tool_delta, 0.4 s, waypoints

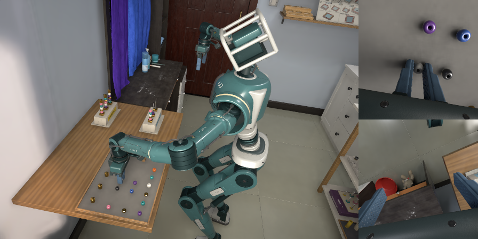R 187 583 1435, 0 100 0, -34 0 -94, 110. L -168 862 765, 1 100 0, -16 0 -99, 16. Base. Camera 883, 6 57 82, 100 -10 0

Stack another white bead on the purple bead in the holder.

L501480469500500500496
